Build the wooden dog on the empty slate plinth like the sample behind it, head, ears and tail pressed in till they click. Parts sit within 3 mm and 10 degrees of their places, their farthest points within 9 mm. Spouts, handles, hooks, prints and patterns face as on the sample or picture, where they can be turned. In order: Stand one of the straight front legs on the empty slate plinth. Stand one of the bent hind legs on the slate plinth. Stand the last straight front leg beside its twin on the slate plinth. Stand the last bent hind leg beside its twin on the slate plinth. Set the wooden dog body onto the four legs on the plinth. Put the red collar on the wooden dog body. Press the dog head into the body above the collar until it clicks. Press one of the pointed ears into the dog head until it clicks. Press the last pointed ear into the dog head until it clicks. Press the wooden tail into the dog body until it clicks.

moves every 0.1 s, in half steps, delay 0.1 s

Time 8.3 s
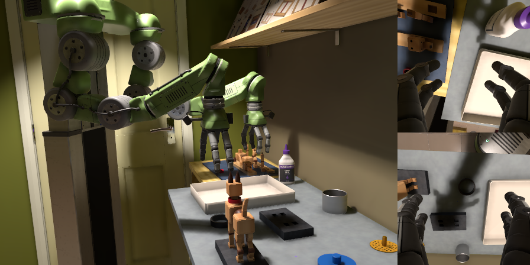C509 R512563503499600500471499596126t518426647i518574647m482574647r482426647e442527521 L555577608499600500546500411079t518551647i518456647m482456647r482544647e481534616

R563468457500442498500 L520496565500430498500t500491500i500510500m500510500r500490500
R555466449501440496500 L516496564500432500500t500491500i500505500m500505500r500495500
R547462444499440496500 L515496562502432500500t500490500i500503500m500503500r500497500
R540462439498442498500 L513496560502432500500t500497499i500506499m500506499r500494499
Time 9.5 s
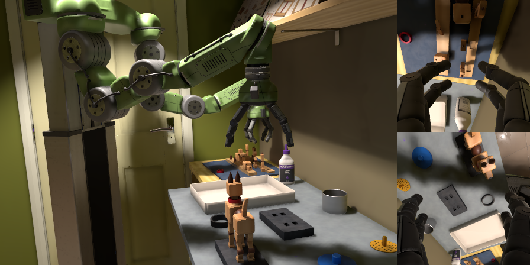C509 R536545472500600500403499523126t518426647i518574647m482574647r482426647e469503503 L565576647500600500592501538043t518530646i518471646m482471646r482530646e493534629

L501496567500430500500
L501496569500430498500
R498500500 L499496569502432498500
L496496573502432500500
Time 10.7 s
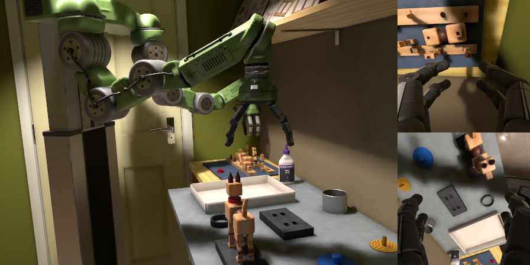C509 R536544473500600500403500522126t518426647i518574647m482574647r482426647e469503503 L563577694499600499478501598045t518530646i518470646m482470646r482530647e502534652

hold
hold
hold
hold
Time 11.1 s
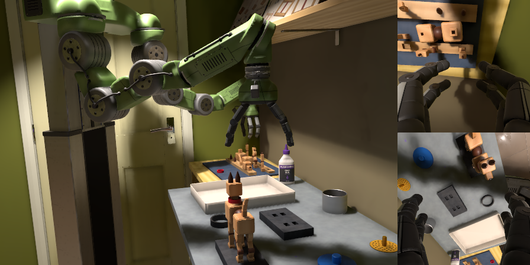C509 R536544472500600500403500522126t518426647i518574647m482574647r482426647e469503503 L562579696500600500473500596045t518530646i518470646m482470646r482530647e501535653

L498498500
hold
R496498499
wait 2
R496500499
hold
L496508497t500496500i500504500m500504500r500495500
L497526495500502500500
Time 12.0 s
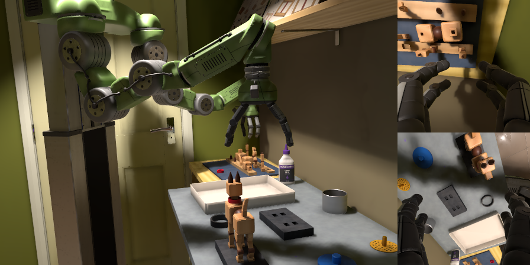C509 R536544473500600500403500522126t518426647i518574647m482574647r482426647e468503504 L563579696500600500473500596044t518530646i518470646m482470646r482530647e501535653

L497540493500504500500t500496500i500504500m500504500r500495500
L497546495t500496500i500504500m500504500r500495500
L496542497t500496500i500504500m500504500r500495500
L496530497t500496500i500504500m500504500r500495500
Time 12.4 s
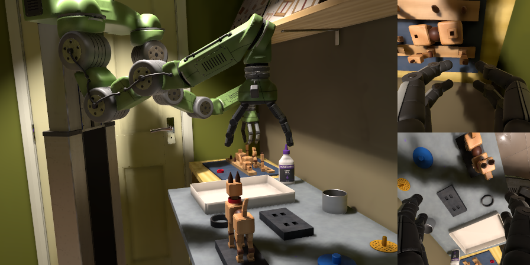C509 R536544473500600500403500522126t518426647i518574647m482574647r482426647e468503504 L562587695500600500475500597034t518525646i518475646m482475646r482524647e500538652

L498514498t500496500i500504500m500504500r500495500
L498504500t500496500i500504500m500504500r500495500
Lt500496500i500504500m500504500r500495500
Lt500496500i500504500m500504500r500495500
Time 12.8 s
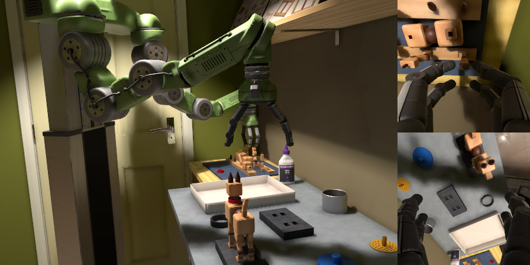C509 R536544473500600500403500522126t518426647i518574647m482574647r482426647e468503504 L562591695500600500475500597024t518519646i518480646m482480646r482518647e500540652

Lt500496500i500504500m500504500r500495500
Lt500496500i500504500m500504500r500495500
Lt500496500i500504500m500504500r500495500
Lt500496501i500504501m500504501r500495500
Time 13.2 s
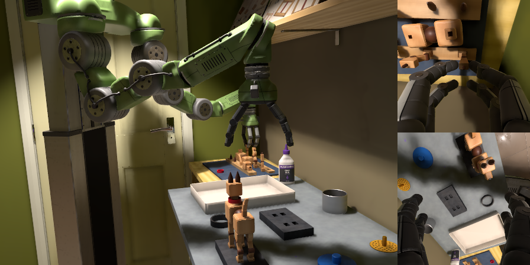C509 R536544473500600500403500522126t518426647i518574647m482574647r482426647e468503504 L562591695500600500475500597014t518514646i518484646m482484646r482512647e500540652

Lt500498500i500501500m500504500r500495500
Lt500501500i500499500m500504500r500495500
Lm500505500r500496500
Lm500505500r500497500
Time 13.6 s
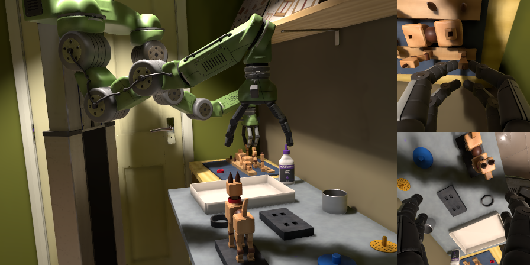C509 R536544472500600500403500522126t518426647i518574647m482574647r482426647e468503504 L562591695500600500475500597014t518514647i518484647m482489646r482506647e500540652

Lm500505500
Lm500505500
Lt500494498i500508497m500507497r500491496
Lt500497500i500503500m500503499r500498499
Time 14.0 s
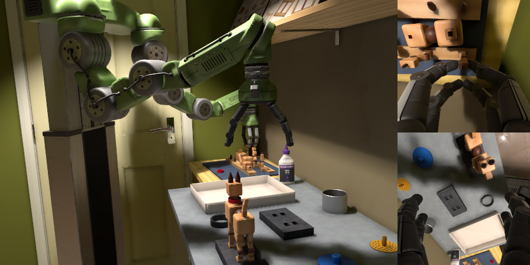C509 R536544473500600500403500522126t518426647i518574647m482574647r482426647e468503504 L562591695500600500475500597014t518514647i518484647m482492647r482506647e500540652

Lt500499500i500501500m500503499r500497499
Lt500495497i500508497m500511495r500490495
Lt500489495i500516493m500518491r500482491
L494496497t500487494i500520491m500522489r500478488
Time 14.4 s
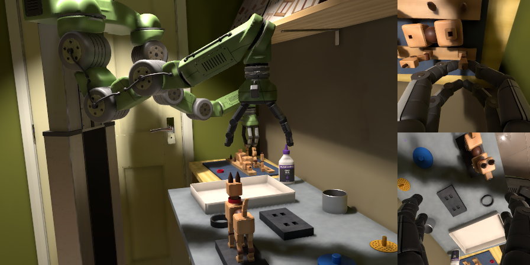C509 R536544473500600500403500522126t518426647i518574647m482574647r482426647e468503504 L562591695500600500475500597011t518512646i518486646m482493647r482505647e500540652

Lm500521489
Li500518492
hold
hold
L498482500
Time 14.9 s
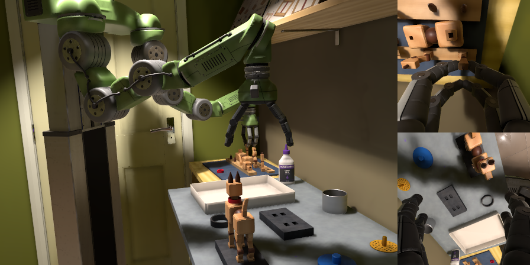C509 R536544472500600500403500522126t518426647i518574647m482574647r482426647e468503504 L562590695500600500475500597009t518512646i518487646m482494646r482504647e500540651

L498462498500502500500
L497438493500504500500
L495422483500508500500
L493414462500514500500
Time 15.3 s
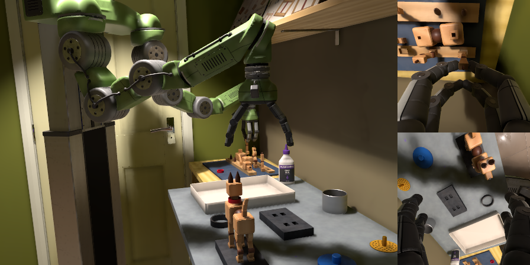C509 R536544473500600500403500522126t518426647i518574647m482574647r482426647e468503504 L562582694500600500476500597009t518512646i518487646m482494646r482504647e500538652

L491418439500522500500
L491432419500532500500
L490446406500540500500
L487464398500548502500
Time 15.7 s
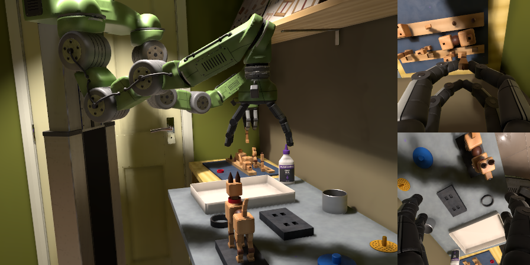C509 R536544472500600500403500522126t518426647i518574647m482574647r482426647e468503504 L561567681501600501494500600009t518512646i518487646m482494646r482504647e498532646

L486474393500554502500
L486486391500560502500
L488492392500564502500
L488500394498566502500
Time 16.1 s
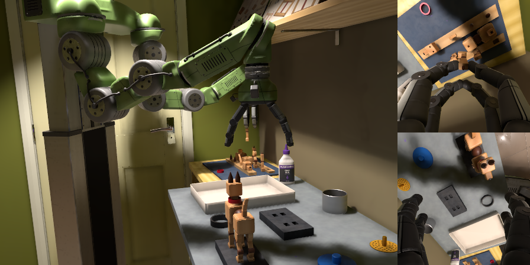C509 R536544472500600500403500522126t518426647i518574647m482574647r482426647e468503504 L559562660501600501532499595009t518512646i518487646m482494646r482504647e492528635

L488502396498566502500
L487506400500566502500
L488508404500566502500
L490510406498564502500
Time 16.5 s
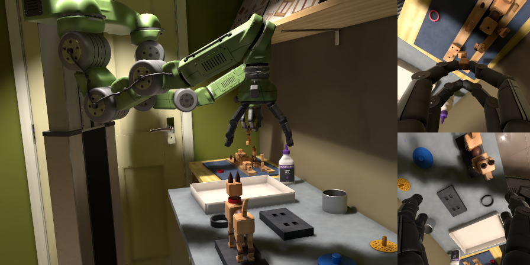C509 R536544472500600500403500522126t518426647i518574647m482574647r482426647e468503504 L557563639500600501572499570009t518512646i518487646m482494646r482504647e486527626

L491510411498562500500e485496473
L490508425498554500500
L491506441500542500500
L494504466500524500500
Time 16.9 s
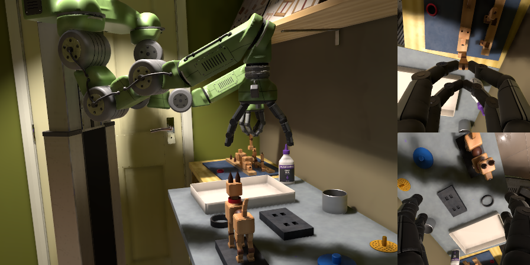C509 R536544472500600500403500522126t518426647i518574647m482574647r482426647e468503504 L555565622500600501594500535009t518512646i518487646m482494646r482504647e482527620

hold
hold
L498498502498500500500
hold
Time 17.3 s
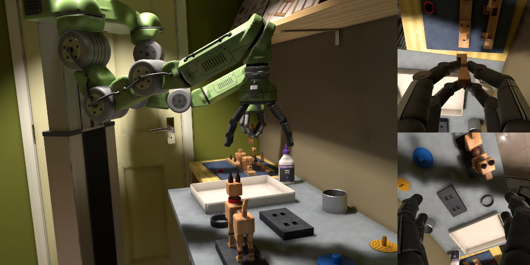C509 R536544472500600500403500522126t518426647i518574647m482574647r482426647e468503504 L555565619500600501596500528004t518510645i518489645m482494646r482504647e481527619

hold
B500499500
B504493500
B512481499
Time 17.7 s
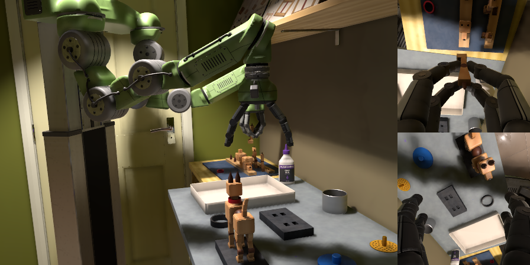C509 R536544472500600500403500522126t518426647i518574647m482574647r482426647e468503504 L555565619500600500596500528004t518510645i518489645m482494646r482504647e481527619

B521467499
B527456498
B530450498
B529450498
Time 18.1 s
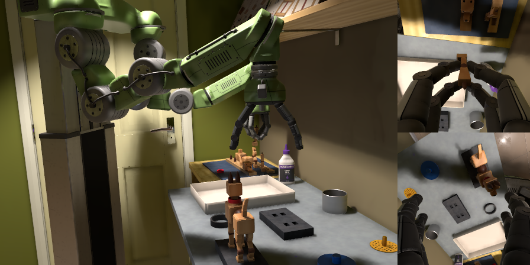C509 R538544456500600500403500523126t518426647i518574647m482574647r482426647e471503490 L558565602500600500596500527004t518510645i518489645m482494646r482504647e484527605

B526456499
B520466499
B513479499
hold
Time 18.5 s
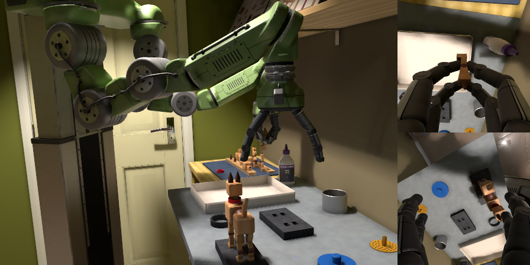C509 R541545434500600501403500523126t518426647i518574647m482574647r482426647e473503469 L561565581500600501596499527004t518510645i518489645m482494646r482504647e487527584

hold
hold
hold
hold
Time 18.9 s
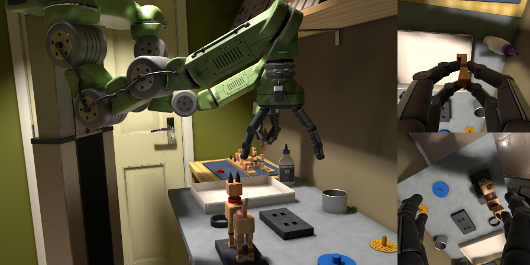C509 R541544436500600500403500523126t518426647i518574647m482574647r482426647e474503467 L561565582500600500596500527004t518510645i518489645m482494646r482504647e488527582

hold
hold
hold
hold
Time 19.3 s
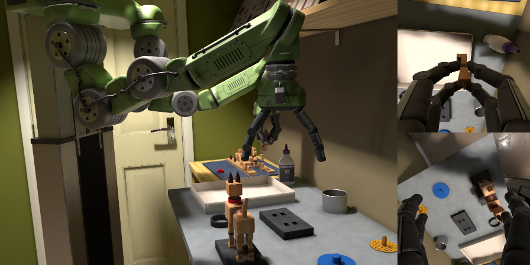C509 R541545434500600500403500523126t518426647i518574647m482574647r482426647e474503466 L562565581500600500596500527004t518510645i518489645m482494646r482504647e488527582

L496500489500510500500
L495502471500522500500
L494506446500540500500
L491508427500552500500
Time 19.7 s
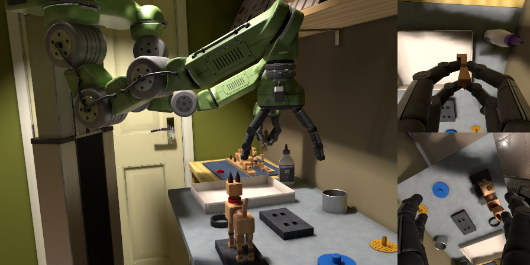C509 R541544435500600500403500523126t518426647i518574647m482574647r482426647e474503466 L561566577500600500599500517004t518510645i518489645m482494646r482504647e488527581

Re502498498 L487510414500562500500e500510476
L487510406500566500500
L488512402500570500500
L488512400500570500500
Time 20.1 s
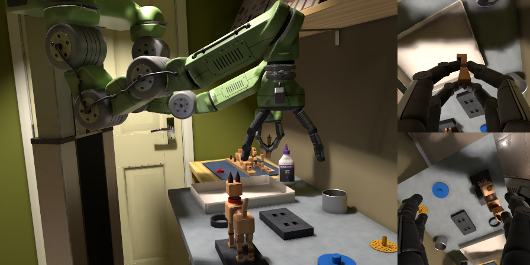C509 R541545434500600500403500523126t518426647i518574647m482574647r482426647e474503466 L559568559500600501596500473004t518510645i518489645m482494646r482504647e487528576

L489514396498568500500
L489516394498568500500
L487518392498566500500
L488522390500562500500
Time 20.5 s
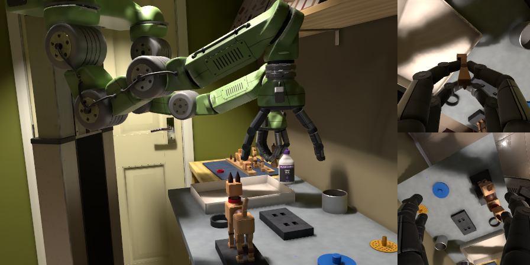C509 R541544435500600500403500523126t518426647i518574647m482574647r482426647e474503466 L557572538500600501572501430004t518510645i518489645m482494646r482504647e489528569

L488524390498558500500
L487528392498552500500e519494451
L488534402498544500500e519498453
L489538415498534500500
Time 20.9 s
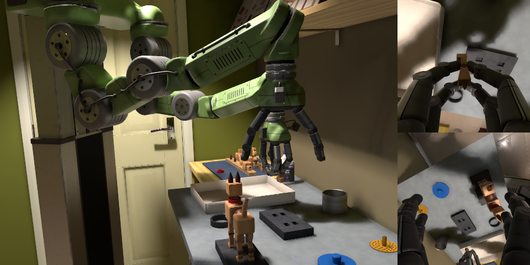C509 R541544434500600500403500523126t518426647i518574647m482574647r482426647e474503466 L555577515500600502539502408004t518510645i518489645m482494646r482504647e492528560

L494540444498522500500
L497532471498512500500
L499520492
L500506500
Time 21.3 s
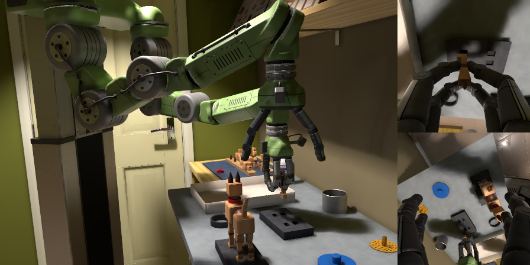C509 R541545434500600500403500523126t518426647i518574647m482574647r482426647e474503466 L554585504499600502524502403004t518510645i518489645m482494646r482504647e495529553

hold
L497500504498500500500
hold
L500498502
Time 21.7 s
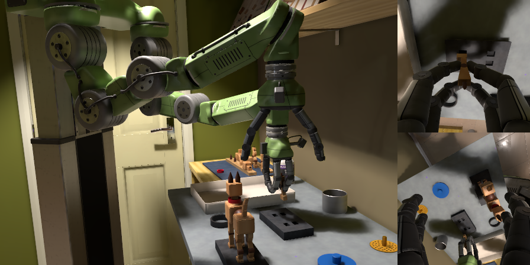C509 R541544434500600500403500523126t518426647i518574647m482574647r482426647e474503466 L554586504500600501525501403004t518510645i518489645m482494646r482504647e495530553

hold
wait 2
L499498504
hold
hold
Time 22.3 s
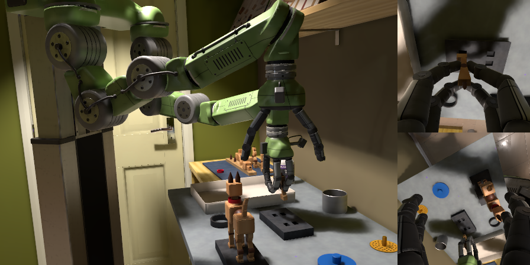C509 R541544434500600500403500523126t518426647i518574647m482574647r482426647e474503466 L554585504500600501525501403004t518510645i518489645m482494646r482504647e495530553

Lt500489495i500514494
hold
L500508502499500504500
L498524502496502509500
L498538502494502513500
L498542502491502515500
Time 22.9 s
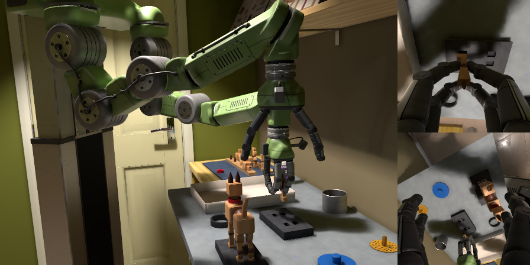C509 R541544434500600500403500523126t518426647i518574647m482574647r482426647e474503466 L554587504497600500524501403004t518510645i518489645m482494646r482504647e496530553

L500530502494502513500
L498514502
hold
hold
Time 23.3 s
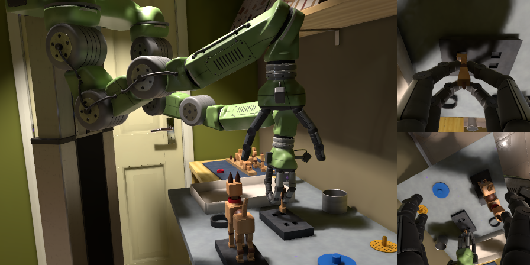C509 R541544434500600500403500523126t518426647i518574647m482574647r482426647e474503466 L554594504488599496523499403004t518510645i518489645m482494646r482504647e499532553

hold
hold
L500500502
L502502502
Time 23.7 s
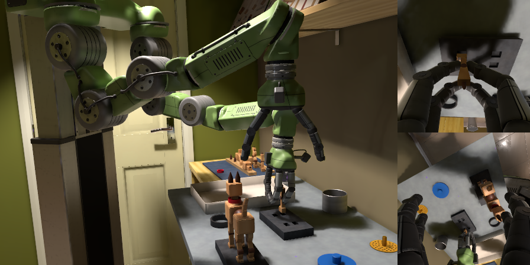C509 R541544434500600500403500523126t518426647i518574647m482574647r482426647e474503466 L553594504488599496523499403004t518510645i518489645m482494646r482504647e499532553

L502504502500502502500
L502504502
L500502502
L498504502
